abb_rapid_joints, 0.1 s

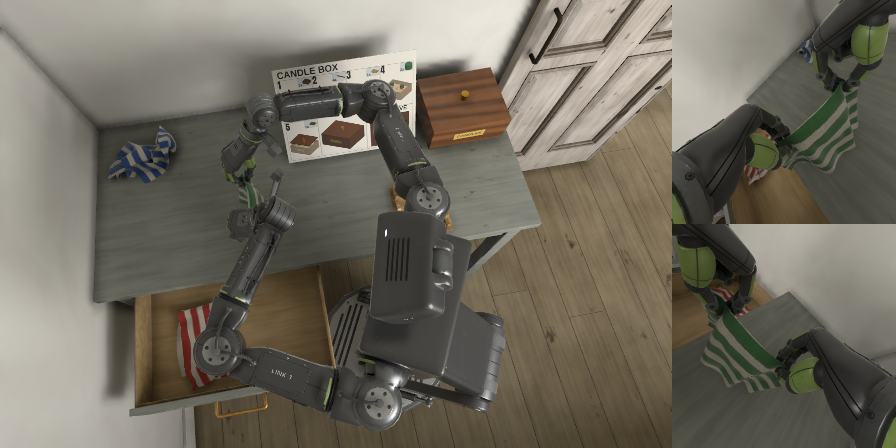R joints 88 56 -74 94 100 -69 -6, 520 -214 1015, -8 7 -99, 70 71 0, 0, tips 17 43 122, 25 59 125, 7 57 124, -10 43 56, -22 42 51. L joints 98 4 -84 99 62 -99 104, 453 -89 1016, 1 -11 -99, -98 -18 1, 0, tips 16 -42 123, 23 -58 125, 6 -57 124, -10 -43 56, -22 -42 51. Torso joints 378. Base. Camera 104 219 2052, 13 -34 -93, -95 -31 -2
T_ROB_R: MoveAbsJ [88.3,55.5,-74.0,93.7,100.0,-68.7,-6.1], vmax, fine, tool0;
T_ROB_R: g_MoveTo 0.0;
T_ROB_R: Set_thumb [17.0,43.3,122.1];
T_ROB_R: Set_index [24.6,59.0,124.8];
T_ROB_R: Set_middle [6.9,56.6,123.8];
T_ROB_R: Set_ring [-10.4,42.7,56.0];
T_ROB_R: Set_little [-21.9,42.0,51.2];
T_ROB_L: MoveAbsJ [98.2,4.0,-84.3,99.3,62.2,-98.8,104.2], vmax, fine, tool0;
T_ROB_L: g_MoveTo 0.3;
T_ROB_L: Set_thumb [15.5,-42.1,122.6];
T_ROB_L: Set_index [23.3,-57.8,124.6];
T_ROB_L: Set_middle [5.8,-56.9,123.9];
T_ROB_L: Set_ring [-10.0,-42.5,56.0];
T_ROB_L: Set_little [-21.7,-42.1,51.1];
Set_torso [378.0];
Set_base [0.0,0.0,0.0];

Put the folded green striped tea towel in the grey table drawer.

T_ROB_R: MoveAbsJ [88.3,55.7,-74.0,94.0,100.0,-68.7,-6.0], vmax, fine, tool0;
T_ROB_R: Set_thumb [18.0,64.3,112.0];
T_ROB_R: Set_index [21.8,46.2,119.9];
T_ROB_R: Set_middle [5.7,46.1,118.6];
T_ROB_R: Set_ring [-10.6,43.1,55.7];
T_ROB_R: Set_little [-21.3,41.3,51.4];
T_ROB_L: MoveAbsJ [98.3,3.9,-84.3,99.4,62.2,-99.0,104.3], vmax, fine, tool0;
T_ROB_L: g_MoveTo 0.0;
T_ROB_L: Set_thumb [18.7,-64.1,112.2];
T_ROB_L: Set_index [21.4,-47.0,120.4];
T_ROB_L: Set_middle [5.5,-47.0,119.0];
T_ROB_L: Set_ring [-10.1,-42.8,55.9];
T_ROB_L: Set_little [-20.9,-41.4,51.3];
Set_base [-3.4,-1.4,0.3];
